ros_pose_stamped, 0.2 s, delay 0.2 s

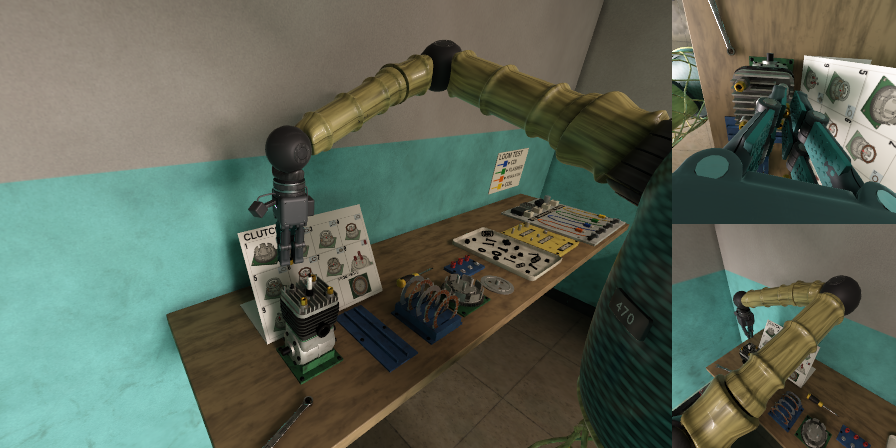R 684 -217 288, 1 -1 -100, 61 -80 1, 8. Base. Camera 453 347 642, 21 -89 -41, -97 -24 4
pose: {position: {x: 0.6836, y: -0.2171, z: 0.2884}, orientation: {x: 0.947, y: 0.320, z: 0.003, w: 0.004}}
gripper: {position: 0.0080}
base: {forward: 0.0000, left: 0.0000, turn_left: 0.000}

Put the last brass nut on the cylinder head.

pose: {position: {x: 0.6841, y: -0.2178, z: 0.2461}, orientation: {x: 0.937, y: 0.349, z: 0.001, w: -0.001}}
gripper: {position: 0.0000}
